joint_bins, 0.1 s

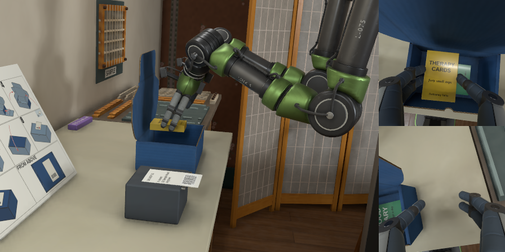R joints 12 -2 116 45 -92 88, 528 -223 920, 41 1 -91, -13 -99 -7, 65, tips 0 -41 145, 12 41 147, -12 40 147. L joints -20 2 113 29 -80 109, 522 25 920, 37 3 -93, 5 -100 -1, 56, tips 0 35 145, 12 -38 146, -12 -39 146. Torso joints 649. Base. Camera 324 1221 1209, 12 -96 -24, -99 -14 6

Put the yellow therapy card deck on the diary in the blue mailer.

128 128 128 128 128 128 132 128 128 128 128 128 128 128 128 128 127 129 127 128 129 129 85 128 128 128 128 128 128 128 128 128 128 128 128 128
